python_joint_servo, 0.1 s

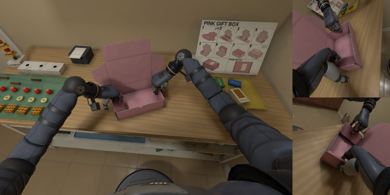R joints 43 24 -33 76 77 -92 -70, 536 -137 51, -1 1 -100, -16 99 2, 0, tips 15 38 123, 16 56 124, 6 46 60, -10 43 56, -22 42 51. L joints 29 30 -34 109 54 -78 -17, 485 96 65, 0 0 -100, -50 87 0, 41, tips 15 -3 126, 15 -75 125, 6 -44 71, -10 -40 63, -21 -39 57. Torso joints 720. Base. Head -8 54. Camera 118 -9 602, 58 -8 -81, -14 -99 0
right.servo_j([0.743, 0.424, -0.581, 1.331, 1.339, -1.614, -1.226])
right.gripper.move(0.000)
right.move_thumb(0.015, 0.038, 0.123)
right.move_index(0.016, 0.056, 0.124)
right.move_middle(0.006, 0.046, 0.060)
right.move_ring(-0.010, 0.043, 0.056)
right.move_little(-0.022, 0.042, 0.051)
left.servo_j([0.499, 0.518, -0.592, 1.896, 0.946, -1.358, -0.291])
left.gripper.move(0.041)
left.move_thumb(0.015, -0.003, 0.126)
left.move_index(0.015, -0.075, 0.125)
left.move_middle(0.006, -0.044, 0.071)
left.move_ring(-0.010, -0.040, 0.063)
left.move_little(-0.021, -0.039, 0.057)
torso.move(0.720)
base.move(0.000, 0.000, 0.000)
head.move(-0.140, 0.944)

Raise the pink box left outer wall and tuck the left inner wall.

right.servo_j([0.733, 0.417, -0.592, 1.286, 1.329, -1.604, -1.253])
right.move_thumb(0.018, 0.064, 0.112)
right.move_index(0.021, 0.032, 0.112)
right.move_middle(0.006, 0.046, 0.063)
right.move_little(-0.021, 0.042, 0.051)
left.servo_j([0.551, 0.509, -0.611, 1.814, 1.047, -1.367, -0.445])
left.gripper.move(0.037)
left.move_thumb(0.015, -0.006, 0.125)
left.move_index(0.015, -0.071, 0.125)
left.move_middle(0.006, -0.044, 0.070)
torso.move(0.719)
